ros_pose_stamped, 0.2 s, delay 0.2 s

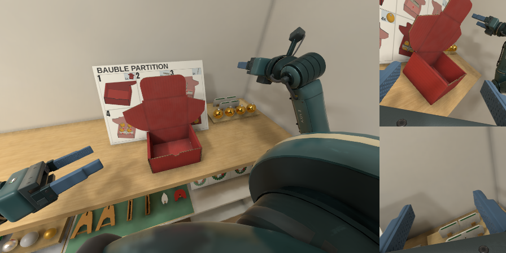R 398 -521 1081, 88 -44 -19, -47 -88 -13, 81. L 381 47 964, 24 -97 -7, -90 -25 35, 110. Base. Camera 101 -47 1208, 65 -43 -63, -55 -84 0
right_pose: {position: {x: 0.3976, y: -0.5212, z: 1.0807}, orientation: {x: 0.738, y: -0.227, z: 0.627, w: 0.104}}
right_gripper: {position: 0.0813}
left_pose: {position: {x: 0.3808, y: 0.0471, z: 0.9636}, orientation: {x: 0.648, y: -0.339, z: 0.453, w: 0.510}}
left_gripper: {position: 0.1100}
base: {forward: 0.0000, left: 0.0000, turn_left: 0.000}

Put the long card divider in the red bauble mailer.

right_pose: {position: {x: 0.4491, y: -0.5423, z: 1.0089}, orientation: {x: 0.747, y: -0.425, z: 0.510, w: 0.034}}
right_gripper: {position: 0.0303}
left_pose: {position: {x: 0.3809, y: 0.0471, z: 0.9636}, orientation: {x: 0.648, y: -0.339, z: 0.453, w: 0.510}}
